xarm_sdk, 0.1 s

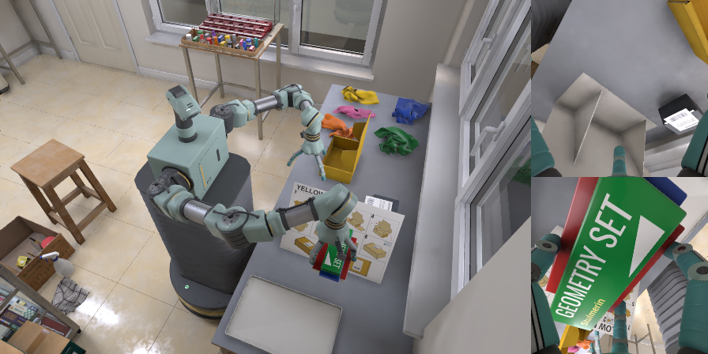R 617 -208 1099, 0 0 -100, -100 2 0, 119, tips 0 -78 146, 53 32 149, -53 32 149. L 439 260 940, 10 -11 -99, 29 95 -7, 142, tips 0 102 133, 88 -51 134, -88 -51 134. Base. Camera 660 -768 2036, -27 61 -75, 93 37 -3
right.set_servo_cartesian([616.9, -207.8, 1098.6, 179.9, -0.1, -91.1])
right.set_gripper_position(713)
right.move_thumb(0.0, -78.2, 145.7)
right.move_index(53.4, 32.5, 148.8)
right.move_middle(-53.3, 32.2, 148.5)
left.set_servo_cartesian([439.1, 260.1, 940.2, -175.8, 7.3, 163.7])
left.set_gripper_position(850)
left.move_thumb(0.0, 101.7, 133.1)
left.move_index(87.9, -51.1, 133.7)
left.move_middle(-88.1, -51.2, 133.9)
base.move(0.0, 0.0, 0.0)

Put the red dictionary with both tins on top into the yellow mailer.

right.set_servo_cartesian([616.8, -206.8, 1100.1, 180.0, -0.3, -91.1])
right.set_gripper_position(623)
right.move_thumb(0.0, -50.7, 149.7)
right.move_index(50.0, 15.0, 148.8)
right.move_middle(-49.3, 14.2, 148.1)
left.set_servo_cartesian([438.9, 260.7, 940.1, -175.7, 7.3, 163.7])
left.move_thumb(0.0, 101.6, 133.2)
left.move_index(88.2, -50.8, 134.0)
left.move_middle(-88.0, -51.3, 133.9)
base.move(0.0, 20.3, 0.0)
